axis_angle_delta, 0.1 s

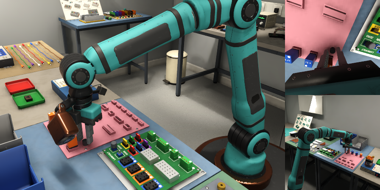R 776 54 23, 0 0 -100, -71 70 0, 26. Camera 838 751 512, -30 -84 -45, -94 34 0

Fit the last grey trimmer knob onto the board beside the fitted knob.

position: 0.0 0.0 -0.6
